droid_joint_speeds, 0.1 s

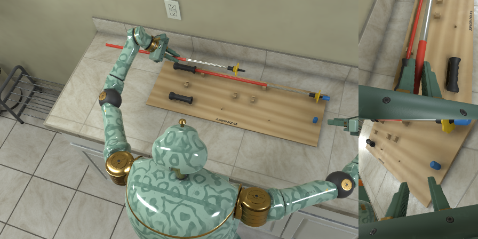R joints 74 58 -48 44 -99 120 -88, 550 -458 121, 22 79 -58, 62 -57 -54, 34. L joints 92 38 -60 54 -105 104 -111, 648 247 201, 19 -66 -73, -97 -1 -25, 12. Torso joints 318. Base. Camera -293 -273 1523, 42 26 -87, 33 -94 -13

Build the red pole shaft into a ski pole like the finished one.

[-0.51, 0.02, 0.21, 0.83, 0.09, -1.06, -0.54, 0.70, 0.00, 0.00, 0.00, -0.01, 0.00, 0.00, -0.01, 1.00, 0.000, 0.000, 0.000, 0.00]
